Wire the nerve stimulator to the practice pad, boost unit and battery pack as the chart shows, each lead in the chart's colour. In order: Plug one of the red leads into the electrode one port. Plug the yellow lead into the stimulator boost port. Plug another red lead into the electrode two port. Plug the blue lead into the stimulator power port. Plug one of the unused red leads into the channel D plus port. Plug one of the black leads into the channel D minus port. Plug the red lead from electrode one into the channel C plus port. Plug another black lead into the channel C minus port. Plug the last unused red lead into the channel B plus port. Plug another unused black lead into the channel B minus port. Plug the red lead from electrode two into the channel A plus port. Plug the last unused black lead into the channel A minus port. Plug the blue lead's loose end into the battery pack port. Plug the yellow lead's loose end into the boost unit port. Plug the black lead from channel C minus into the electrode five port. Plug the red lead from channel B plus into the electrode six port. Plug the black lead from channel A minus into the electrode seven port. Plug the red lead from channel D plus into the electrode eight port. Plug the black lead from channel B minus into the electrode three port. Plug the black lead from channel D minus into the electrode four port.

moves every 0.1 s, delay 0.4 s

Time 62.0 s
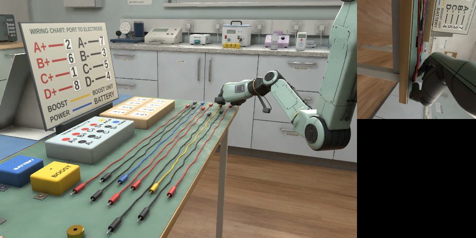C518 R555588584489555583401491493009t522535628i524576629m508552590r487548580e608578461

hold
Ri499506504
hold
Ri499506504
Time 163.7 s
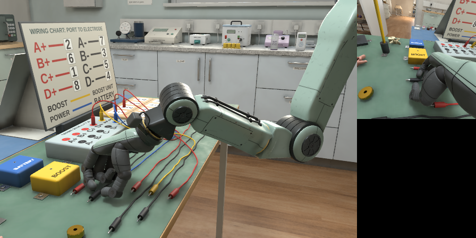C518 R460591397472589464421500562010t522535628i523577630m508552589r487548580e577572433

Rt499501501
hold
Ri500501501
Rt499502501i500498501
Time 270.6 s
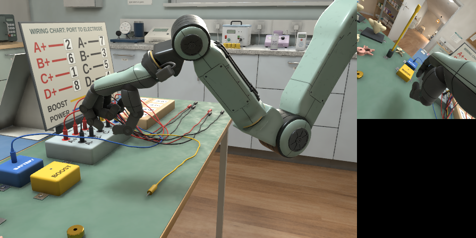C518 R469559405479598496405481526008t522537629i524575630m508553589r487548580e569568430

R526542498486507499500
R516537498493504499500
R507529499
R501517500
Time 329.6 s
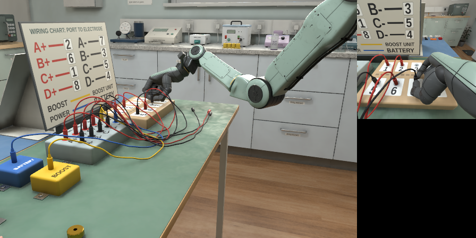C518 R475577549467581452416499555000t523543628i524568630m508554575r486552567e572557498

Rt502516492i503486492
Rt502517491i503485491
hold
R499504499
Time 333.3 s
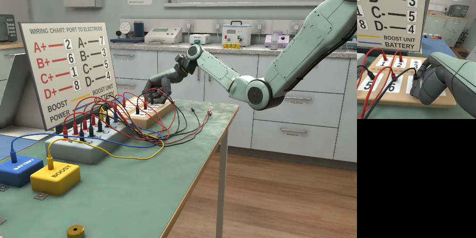C518 R475579549473587459416500555005t524539627i524572630m508554576r486552567e571557496

R499501498t499500501m500500507r500499506
Rm500499506r500499504
Rr500500503
hold
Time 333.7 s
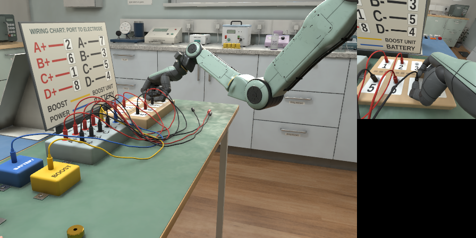C518 R475578548473587458416500555007t523538628i524574630m508553582r486549574e570557496

Rm500500501
hold
hold
Rt500503500i500497500
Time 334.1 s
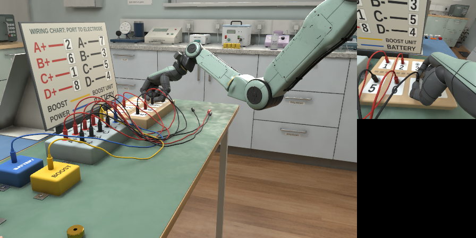C518 R474578548473587458416500555007t522538629i524575631m508552589r487549579e570557496

R501501500t500504500i500495500
R501502500t500504500i501495500
Rt500503500i501495500
Rt500499500i501495500
R500502500t500501498i500497498
R500503500t501508495i501492495m500500497r500500497
R500504499t502516492i503487492m500500496
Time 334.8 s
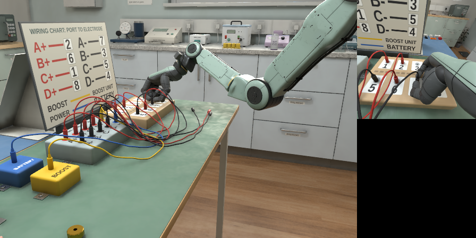C518 R475578548473587458416500555001t523542629i524571631m508553589r487549579e570557496

Rt502516492i503486491r500500496
R501503499t502516493i502484491m500500496r500500497
R500503500m500500496r500500497
R500504500m500500496r500500497
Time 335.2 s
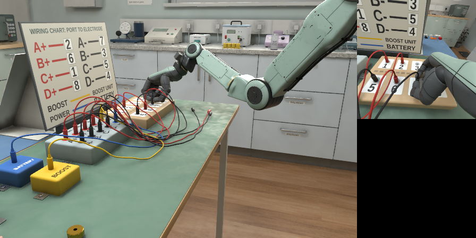C518 R475578548473587458416500555000t523542628i525568630m508553588r487549578e571557496

Rm500500496r500501497
R501506500
R501508500m500500497r500501497
R501510500m500501497r500501497
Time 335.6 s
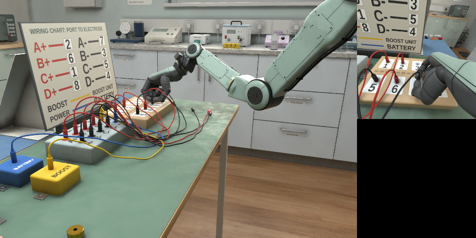C518 R474578548473587458416500555000t521543627i524569631m508553582r487549574e570557496

R502512499
R502514499m500501498r500501498
R502515499
R502515499
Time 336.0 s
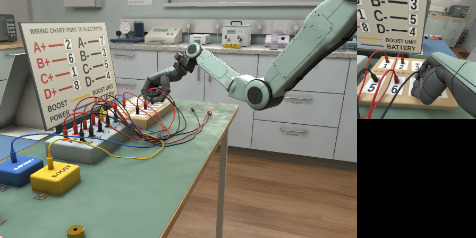C518 R474578548472587459416499555000t522543628i524569631m508553578r487550570e571557496

R502512499
hold
hold
R501505499t500508497i502491496
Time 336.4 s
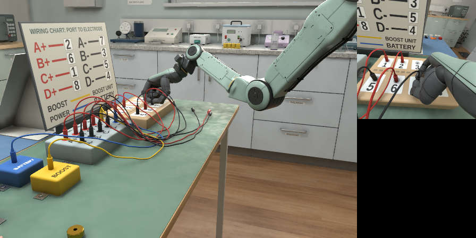C518 R474580548472587459416499555000t524543627i524569631m508554576r486551568e571558495

R500500500t500501500i500499500
R501498501t500499500i500501500
R502497502t500499500
R504496506t500499499i500501499
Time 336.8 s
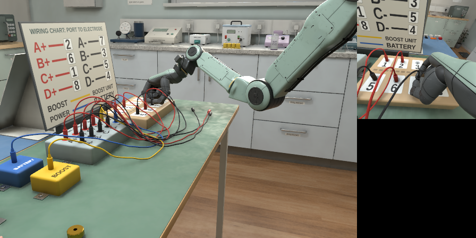C518 R475580548473587459416500555000t524543628i525569631m508554576r486551567e571558495

R507493509t500499499i500501499
R509487511t500495500i499505500m500500501r500500501
R512480511501499500500t499496501i499505500m500499506r500498506
R520475509507498498500m500498509r500497508
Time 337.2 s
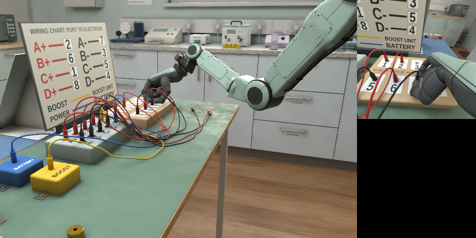C518 R476578550473587458416500555002t524541627i524570631m508554576r486551567e571557496

R527474506514496496500t499499501m500498509r500498508
R530476502520494493500m500500507r500500506
R531479499525493491500r500500504
R530484497527492491500t499500500
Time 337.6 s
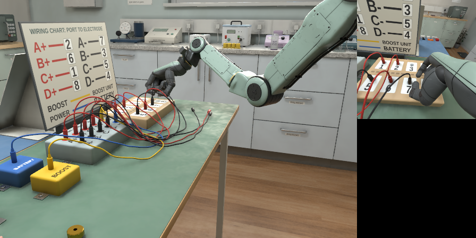C518 R483569555475590464415497553007t523537628i524575631m508552583r487548574e572555499

R530489497527491491500m500500502
R529494497527492491500
R529499496527492491500
R529505496527492490500
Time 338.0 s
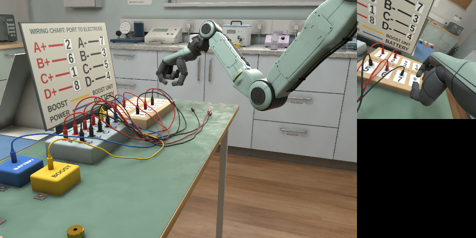C518 R495561557486599494411490543008t523537629i524576631m508552588r487548579e575559495

R530510497527492490500
R529515497527492491500
R528519497527493491500
R528524498525493491500
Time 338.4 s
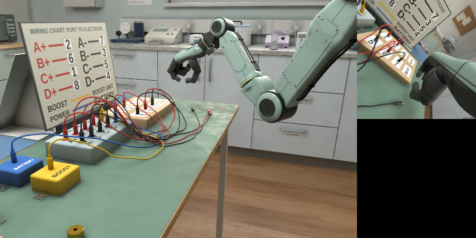C518 R509560557496594533405486527008t522537629i524576631m508552590r487548579e581567484

R529528499524493492500
R529531499521495494500
R526534499515496495500
R518533500509498497500
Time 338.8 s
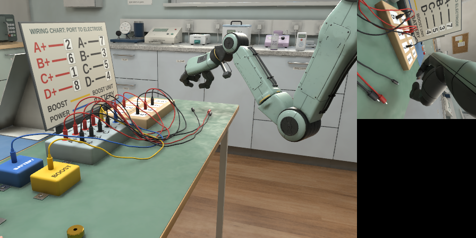C518 R523568558501571570401492510008t522537629i524576631m508552590r487548579e595576466

R508529500
R502519500
R500508500
hold
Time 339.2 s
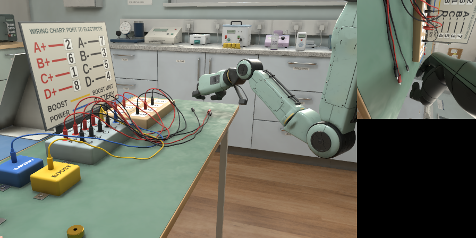C518 R532579559501556583400496504008t522537629i524576631m508552590r487548579e609578449

R500501499
hold
hold
hold
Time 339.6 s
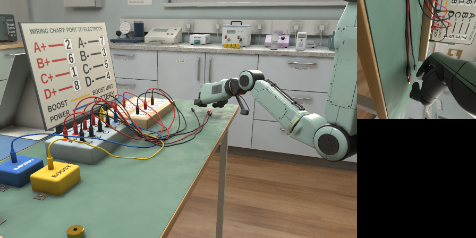C518 R533584559501556583400496504008t522537629i524576631m508552590r487548579e610578447

R500506500
R500512500
R500514500
R500512499
R500509499
R500507500
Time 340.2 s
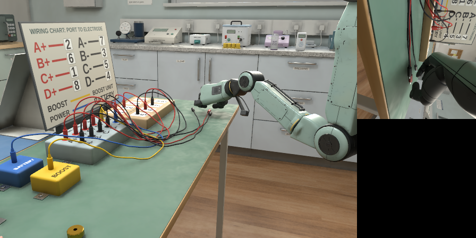C518 R533586559501556583400496504008t522537629i524576631m508552590r487548579e611578447

R500505500
hold
Rt502500501
hold
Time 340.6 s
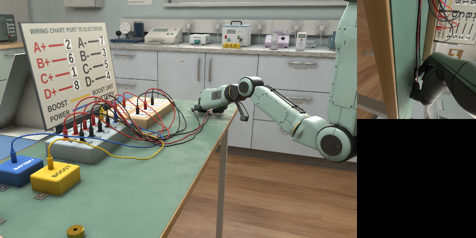C518 R533589559501556583400496504008t521537628i524576630m508552590r487548579e612578446

Ri500499500
R500505500t501504500i500495500
hold
Ri501495500
Ri501495500
Rt501502501i501495500
Ri501494500
R501506500t501503500i501494499
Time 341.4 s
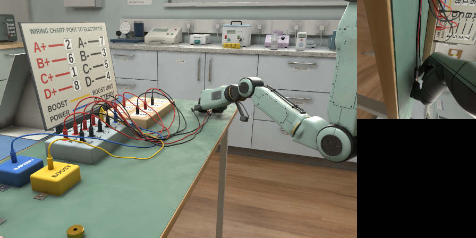C518 R533589559501556583400496504004t521540628i524574631m508552590r487548579e611578446

Rt500499500i500498499
Rt501505497i501493496m500500498r500500499
Rt502512494i503487493m500499496r500500497
Rt503516491i504483490r500500496
